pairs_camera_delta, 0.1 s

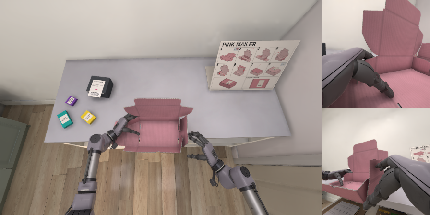R 145 196 715, -79 -15 59, -1 -97 -25, 96, tips 15 -12 123, 26 105 125, 5 106 125, -16 106 122, -40 102 103. L -137 97 818, 81 5 58, -9 99 5, 94, tips 28 8 123, 25 -97 127, 5 -104 125, -16 -103 122, -39 -100 104. Base. Camera 1605, 0 -36 -93

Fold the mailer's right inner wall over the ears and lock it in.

R: position x=-9 y=-2 z=-5 rotation rx=+2.8 ry=+3.4 rz=-1.3 thumb thumb_x=+1 thumb_y=-1 thumb_z=-1 index index_x=+1 index_y=+4 index_z=-1 middle middle_x=+0 middle_y=+0 middle_z=+0 ring ring_x=+0 ring_y=+0 ring_z=+0 little little_x=+0 little_y=+0 little_z=+0 | L: position x=+1 y=+9 z=+9 rotation rx=+2.1 ry=-1.0 rz=+0.9 grip=+2 thumb thumb_x=-23 thumb_y=+4 thumb_z=-3 index index_x=+0 index_y=+3 index_z=+1 middle middle_x=+0 middle_y=+0 middle_z=+0 ring ring_x=+0 ring_y=+0 ring_z=+0 little little_x=+0 little_y=+0 little_z=+0
